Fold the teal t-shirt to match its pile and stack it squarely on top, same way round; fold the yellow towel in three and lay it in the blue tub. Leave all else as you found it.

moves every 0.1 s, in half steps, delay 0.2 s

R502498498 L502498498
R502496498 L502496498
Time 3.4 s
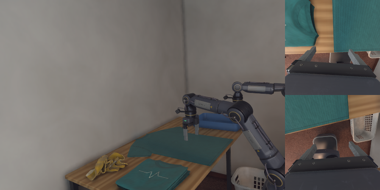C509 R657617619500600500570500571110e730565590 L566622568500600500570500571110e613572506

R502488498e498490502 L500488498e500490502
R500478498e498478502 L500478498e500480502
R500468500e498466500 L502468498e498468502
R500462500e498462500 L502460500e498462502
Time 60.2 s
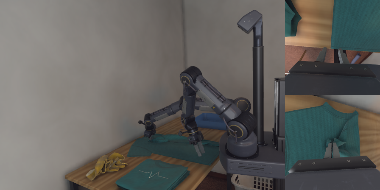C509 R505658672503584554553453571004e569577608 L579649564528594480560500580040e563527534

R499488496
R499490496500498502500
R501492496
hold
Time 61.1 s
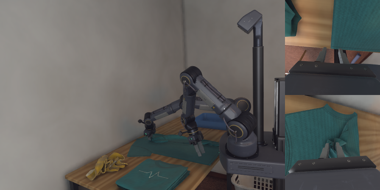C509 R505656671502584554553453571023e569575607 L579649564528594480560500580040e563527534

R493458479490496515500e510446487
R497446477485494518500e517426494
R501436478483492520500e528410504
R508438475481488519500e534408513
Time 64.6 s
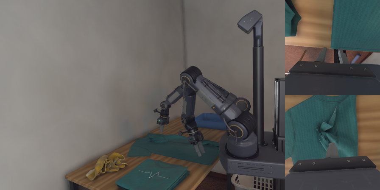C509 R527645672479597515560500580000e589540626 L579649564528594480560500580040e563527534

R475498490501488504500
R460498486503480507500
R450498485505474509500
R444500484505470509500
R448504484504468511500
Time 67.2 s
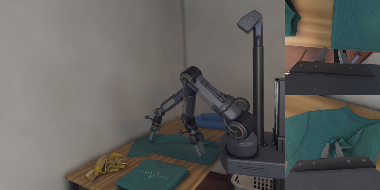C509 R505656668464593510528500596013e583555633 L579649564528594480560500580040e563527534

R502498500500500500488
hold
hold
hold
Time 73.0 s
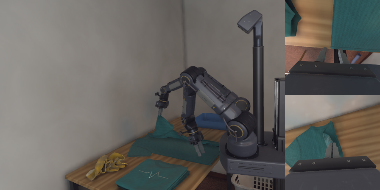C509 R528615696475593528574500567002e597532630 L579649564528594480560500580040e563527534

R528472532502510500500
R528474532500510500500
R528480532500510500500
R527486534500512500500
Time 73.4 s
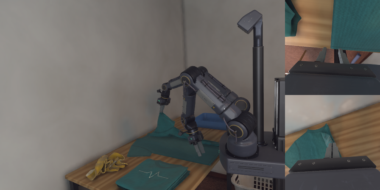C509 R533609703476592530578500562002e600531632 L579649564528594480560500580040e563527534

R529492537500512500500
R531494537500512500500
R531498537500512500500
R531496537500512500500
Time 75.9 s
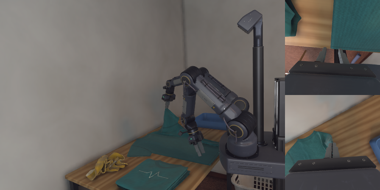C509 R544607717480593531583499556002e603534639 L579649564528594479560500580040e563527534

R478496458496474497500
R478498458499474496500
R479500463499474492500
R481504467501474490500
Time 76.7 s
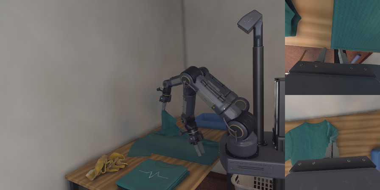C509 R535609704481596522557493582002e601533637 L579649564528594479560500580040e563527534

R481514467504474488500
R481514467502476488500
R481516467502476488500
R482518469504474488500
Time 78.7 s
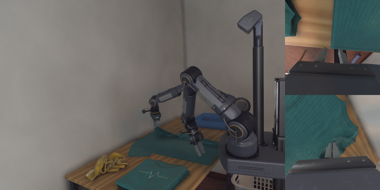C509 R515637675500596529472472592002e580552623 L579649564528594480560500580040e563527534

R492520487503488494500
R497510492503492496500
hold
hold
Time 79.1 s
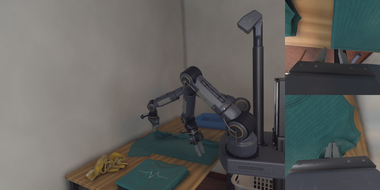C509 R513642672502595532462471588002e578556621 L579649564528594480560500580040e563527534

hold
hold
R502498500
hold
R502498500
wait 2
R499502496500498498500
R495506491503496496500
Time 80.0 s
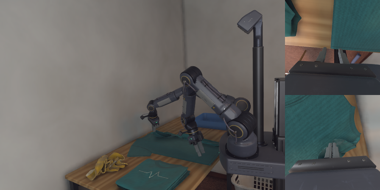C509 R513642672502595532462471588002e578556621 L579649564528594480560500580040e563527534

R492514487503492494500
R490516484505488495500
R488520484505488493500
R488520482505488491500
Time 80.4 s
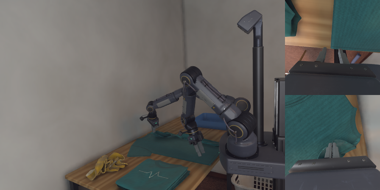C509 R512644670503594534457471585002e576559620 L579649564528594480560500580040e563527534

R488522484505488491500
R490522486505490491500
R490524486508492489500
R492524489508494487500
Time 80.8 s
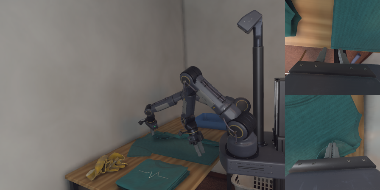C509 R509649668506592538449471581002e573566617 L579649564528594480560500580040e563527534

R493526491510496487500
R495524493510496487500
R495520493508496489500
R497514493505498493500
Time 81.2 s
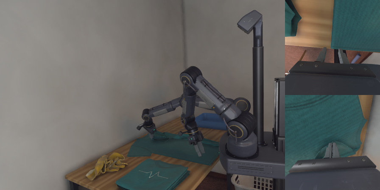C509 R507655665514589544443471577002e570579616 L579649564528594480560500580040e563527534

R503506496505500497500
hold
hold
R502498498
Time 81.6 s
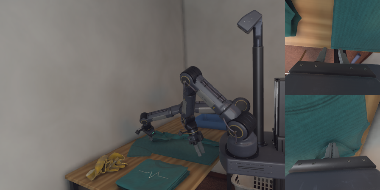C509 R506657665517587547441471575002e570587615 L579649564528594480560500580040e563527534

hold
hold
hold
R499500496497496506500
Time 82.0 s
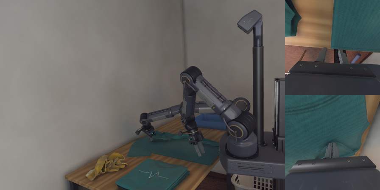C509 R506657665517587547441470575002e570588615 L579649564528594480560500580040e563527534

R497502492496494514500
R498502488495494518500
R500502486496494516500
R501500490497496510500
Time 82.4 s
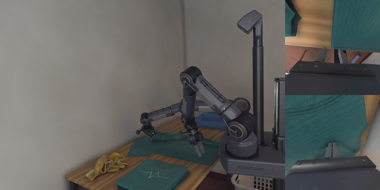C509 R505658663509589545441468574002e570577613 L579649564528594480560500580040e563527534

hold
hold
hold
hold
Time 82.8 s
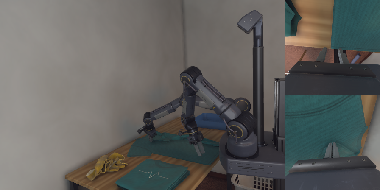C509 R505658662504590544441467574002e571572613 L579649564528594480560500580040e563527534

R502498500502500500512
hold
hold
hold
hold
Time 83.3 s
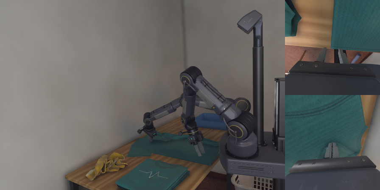C509 R505658662504589545442466574007e570573612 L579649564528594480560500580040e563527534

hold
R502498498500500500510
hold
hold
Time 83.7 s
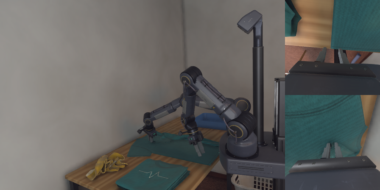C509 R505658662504589545441466574024e570573612 L579649564528594480560500580040e563527534

hold
R502498498500500500506
hold
hold
hold
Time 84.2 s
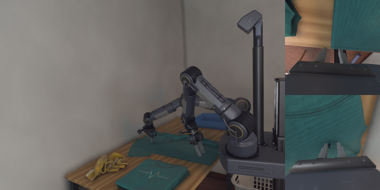C509 R505658662504589545441466574030e570573612 L579649564528594480560500580040e563527534

R502498500
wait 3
R499486490497504506510
R499470482495506509500
R503444476492508513500
R511434477490512513500
R515438482488518514500
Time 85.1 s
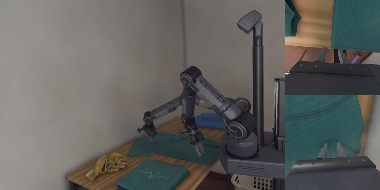C509 R505653660501591542446466577040e572566612 L579649564528594480560500580040e563527534

R518456488486526512500
R523466495484528512500
R527464498484528512500
R533456499484530514500
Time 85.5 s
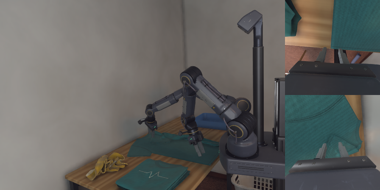C509 R508643657499594534460468586040e576554613 L579649564528594480560500580040e563527534

R536452499484530512500
R542448500484530512500e535444509
R546446503486528512500
R550440505486528512500
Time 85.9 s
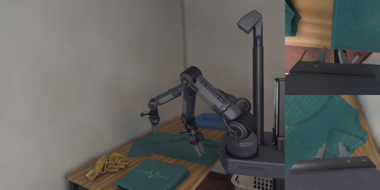C509 R514635657496597524481476595040e583542616 L579649564528594480560500580040e563527534

R554440506484528512500
R556436506484530512500
R560432507484530512500
R562430507484530512500
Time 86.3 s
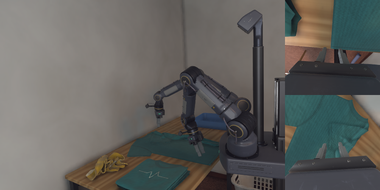C509 R524623658491599515503486599040e595529618 L579649564528594480559500580040e563527534

R560432507486528512500
R548444505489522508500
R536460503491514505500
R520480503495508503500
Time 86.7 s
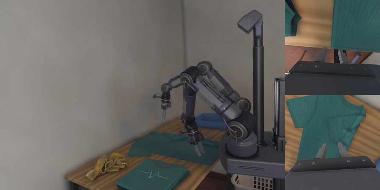C509 R537608660484599506525498597040e609519620 L580649564528594480559500580040e563527534

R508492501
hold
hold
hold
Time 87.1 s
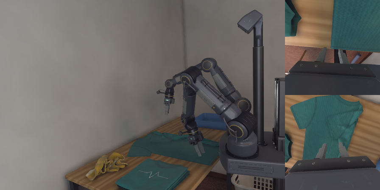C509 R539606661483598505529500596040e612517621 L579649564528594480560500580040e563527534

hold
R521498495500502498500
R544498490499506496500
R569498484499510496500
R586500478497512495500
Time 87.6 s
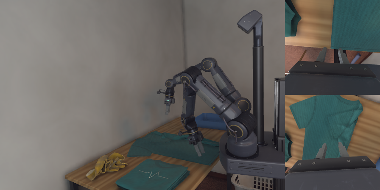C509 R545606660485599505531500595040e614515620 L579649564528594480560500580040e563527534

R596504478497514493500
R596506478497514493500
R594506477497514493500
R596508478495514491500
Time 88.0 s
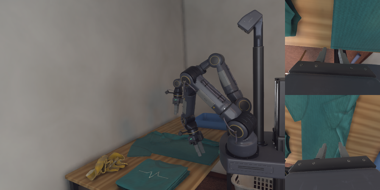C509 R561607656488599504539501592040e627509619 L579649564528594480560500580040e563527534

R595510475495516491500e559486495
R595514473497516492500
R593516469497518492500
R594518467496518489500
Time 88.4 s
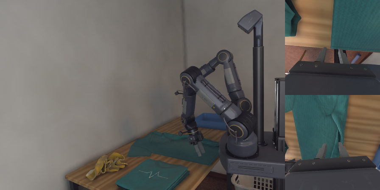C509 R581609652494600503549501587040e641506618 L579649564528594480559500580040e562528534

R588522462494516489500
R585528458494514489500
R579538457494508489500
R575548458494502489500
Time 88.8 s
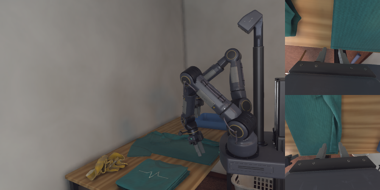C509 R599614645501600499559500581040e655506621 L579649564528594480559500580040e562528534

R566558461492500489500
R560564462492500489500
R552570465494500489500
R545574468493500491500
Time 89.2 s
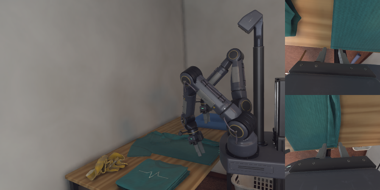C509 R614627636509599493560500580040e653506621 L579649564528594480559500580040e562528534

R534564475495500493500
R521546483497500495500
R512524490
R505508497
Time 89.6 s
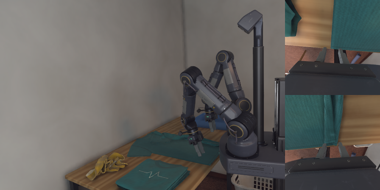C509 R620640631514598490560500580040e636508621 L579649564528594480560500580040e562528534

hold
R500498498500500500500
R500498498
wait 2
R498498498
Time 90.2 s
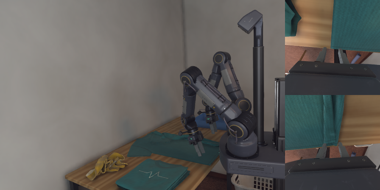C509 R620640631514598490560500580040e634509622 L579649564528594480560500580040e562528534

hold
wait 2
R490506511502500502460
R476512525503500505500
R460520541505500507500
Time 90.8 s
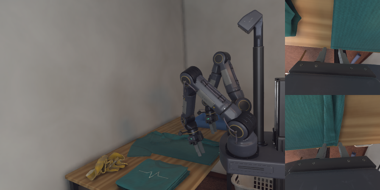C509 R620640631514598490560500580040e633509622 L579649564528594480560500580040e562528534

R450524551507500509500
R445526557506500511500
R445526557508500511500
R443526558508500511500
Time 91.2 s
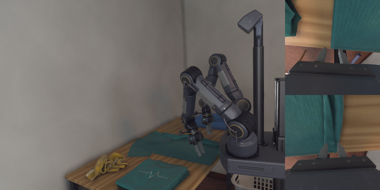C509 R611645640509599493560500580017e625513627 L579649564528594480559500580040e562528534

R446526555509500509500
R455520546507500509500
R467514532505500507500
R483506518
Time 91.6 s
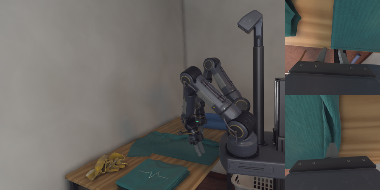C509 R600650652503600498560500580000e618519633 L579649564528594480560500580040e563527534

hold
R500498498
hold
R500498498
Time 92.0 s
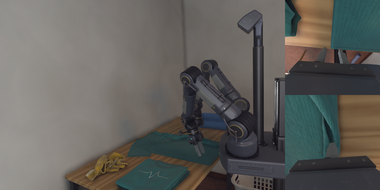C509 R596652656500600500560500580000e617520634 L579649564528594480560500580040e563527534

hold
R502502498
R504508499
R506516501
R508522501
R508528499
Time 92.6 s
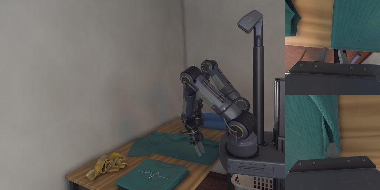C509 R597653656500600500560500580000e616522635 L579649564528594480560500580040e563527534

R508530497
R507526493
R508520487
R501512478
